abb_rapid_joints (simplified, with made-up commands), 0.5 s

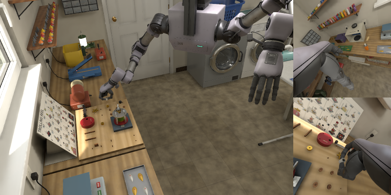R joints -28 40 111 -4 -70 83, 327 -521 133, 2 -2 -100, 53 -85 3, 2, tips 15 33 108, 22 57 109, 5 44 65, -12 42 57, -28 39 52. L joints -23 142 75 -27 43 166, 592 425 635, 0 0 -100, -100 0 0, 96, tips 15 12 123, 26 -105 124, 5 -106 125, -16 -106 122, -40 -102 103. Torso joints 754. Base. Camera 1357 447 1127, -69 -42 -59, -48 88 -7
T_ROB_R: MoveAbsJ [-28.3,40.2,111.4,-3.9,-69.7,83.1], v10, fine, tool0;
T_ROB_R: g_MoveTo 2.4;
T_ROB_R: Set_thumb [15.5,33.2,108.0];
T_ROB_R: Set_index [21.8,57.1,109.3];
T_ROB_R: Set_middle [5.0,44.1,64.6];
T_ROB_R: Set_ring [-11.7,41.9,57.3];
T_ROB_R: Set_little [-27.5,39.2,52.3];
T_ROB_L: MoveAbsJ [-23.1,142.3,74.8,-26.7,42.8,166.4], v10, fine, tool0;
T_ROB_L: g_MoveTo 96.0;
T_ROB_L: Set_thumb [15.0,12.0,123.1];
T_ROB_L: Set_index [25.9,-105.4,124.4];
T_ROB_L: Set_middle [5.0,-106.2,125.3];
T_ROB_L: Set_ring [-16.1,-106.4,121.7];
T_ROB_L: Set_little [-39.7,-102.0,103.2];
Set_torso [753.8];
Set_base [0.0,0.0,0.0];

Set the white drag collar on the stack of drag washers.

T_ROB_R: MoveAbsJ [-19.6,23.4,121.5,-10.2,-78.0,57.8], v300, fine, tool0;
T_ROB_R: g_MoveTo 0.0;
T_ROB_R: Set_thumb [16.4,37.0,106.7];
T_ROB_R: Set_index [21.8,53.3,107.6];
T_ROB_R: Set_middle [5.0,44.6,64.7];
T_ROB_R: Set_ring [-11.5,41.8,57.7];
T_ROB_R: Set_little [-27.3,39.2,52.3];
Set_base [0.1,0.1,0.0];
